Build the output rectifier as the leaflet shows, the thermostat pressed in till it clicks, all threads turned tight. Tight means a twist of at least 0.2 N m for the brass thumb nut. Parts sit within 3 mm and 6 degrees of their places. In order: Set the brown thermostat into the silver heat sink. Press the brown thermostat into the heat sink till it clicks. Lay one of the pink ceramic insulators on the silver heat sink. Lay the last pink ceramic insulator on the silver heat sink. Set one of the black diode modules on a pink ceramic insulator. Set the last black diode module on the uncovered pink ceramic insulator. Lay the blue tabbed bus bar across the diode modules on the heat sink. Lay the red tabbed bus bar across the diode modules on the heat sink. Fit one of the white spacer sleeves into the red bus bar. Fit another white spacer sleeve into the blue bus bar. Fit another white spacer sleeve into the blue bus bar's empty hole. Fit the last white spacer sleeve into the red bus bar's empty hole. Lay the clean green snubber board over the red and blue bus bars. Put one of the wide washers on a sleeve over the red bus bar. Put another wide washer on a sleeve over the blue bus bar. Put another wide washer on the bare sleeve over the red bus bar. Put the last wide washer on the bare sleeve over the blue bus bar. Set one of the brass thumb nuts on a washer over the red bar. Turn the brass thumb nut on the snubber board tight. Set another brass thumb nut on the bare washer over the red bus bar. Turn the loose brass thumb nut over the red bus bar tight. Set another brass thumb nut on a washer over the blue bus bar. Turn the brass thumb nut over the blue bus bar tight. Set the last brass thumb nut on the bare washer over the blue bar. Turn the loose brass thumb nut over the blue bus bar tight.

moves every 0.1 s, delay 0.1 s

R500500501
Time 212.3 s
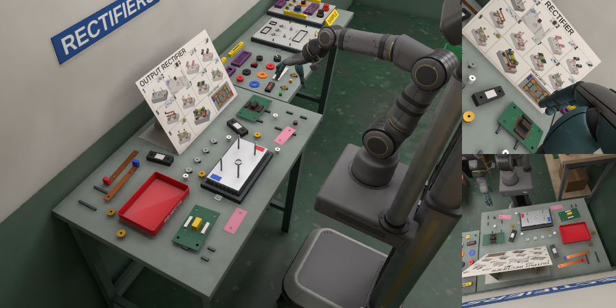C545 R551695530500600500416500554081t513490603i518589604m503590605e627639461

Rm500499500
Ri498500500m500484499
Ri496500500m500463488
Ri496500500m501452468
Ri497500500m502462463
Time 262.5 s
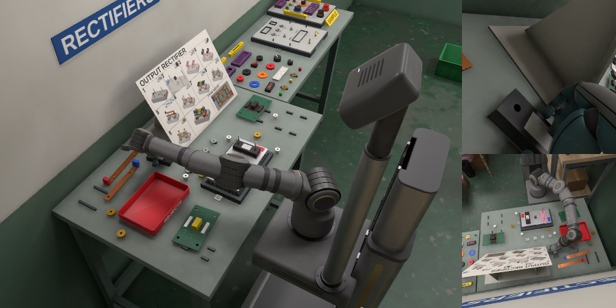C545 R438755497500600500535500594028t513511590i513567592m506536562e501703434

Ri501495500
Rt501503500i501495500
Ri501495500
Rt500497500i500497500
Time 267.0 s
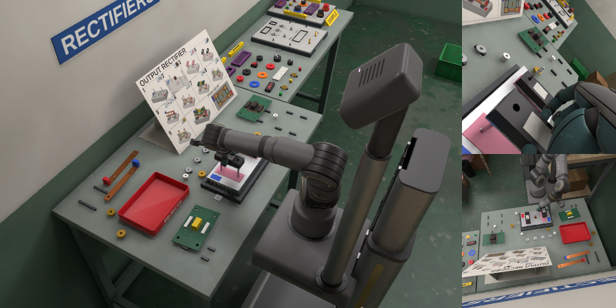C545 R500729471500600500550500586018t514517591i515559592m506537553e552664404

R500511501
R500523501
R500533501
R501534501
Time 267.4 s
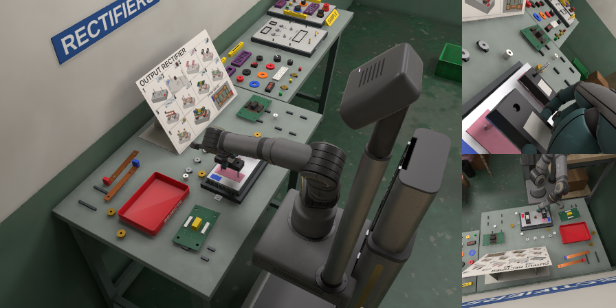C545 R500732471500600500550500586018t514517591i515559592m506537553e551664404

R501532500
R499528501
R500511501
hold
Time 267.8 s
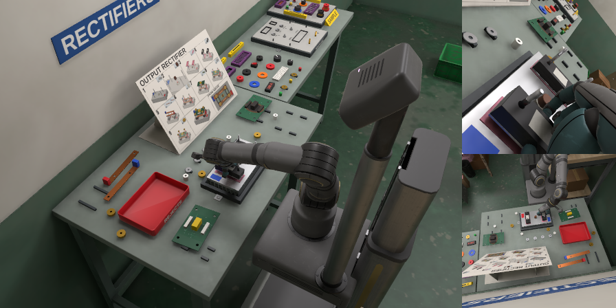C545 R500743471500600500550500586019t514517591i515559591m506537553e548665405

hold
hold
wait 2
Rt500504499i500495499
Rt499500500i500499500
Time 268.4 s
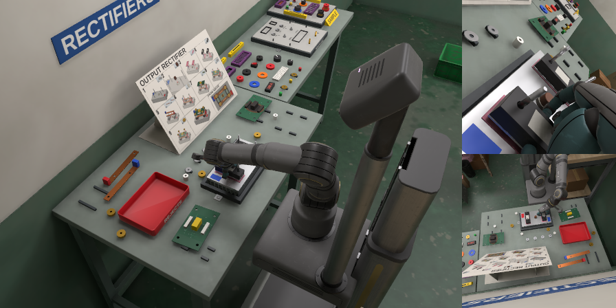C545 R500743471500600500550500586019t514517591i515559591m506537553e547665405

Rt500499500i500501500
Rt500498500i500502500
Rt500497499i500502499
Rt500497499i500502499
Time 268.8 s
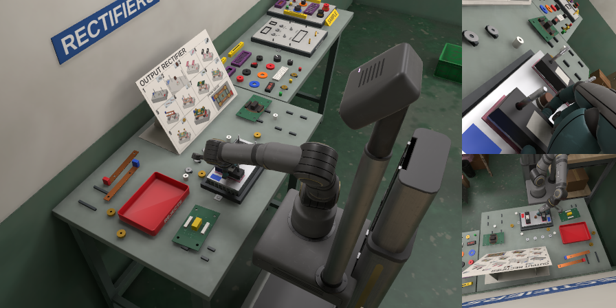C545 R500743471500600500550500586021t514516592i515561592m506537553e547665405

Rt499496499i499505499m500499503
Rt500498500m500499506
Rt500499500i499503500m500499506
Rm500500505
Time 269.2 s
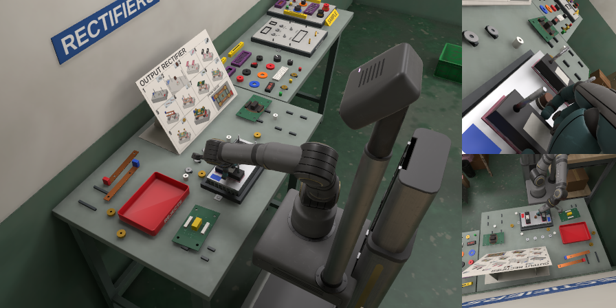C545 R500743471500600500550500586026t513512591i514565591m506536556e548665405

R498489501m500500504
R495469501
R482454502499500500500
R464449504499498500500
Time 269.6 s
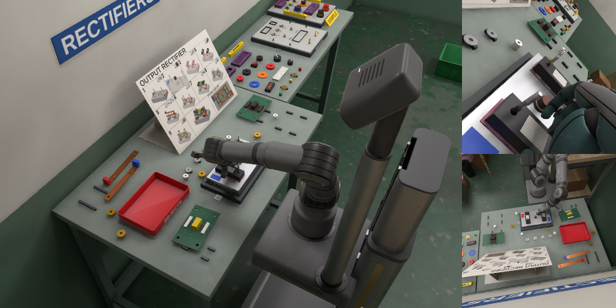C545 R499741471500600500550500586027t513512591i513566591m506536561e549665405

R444459507498495500500
R430473508498491501500
R423490509497486501500
R420503509497480501500
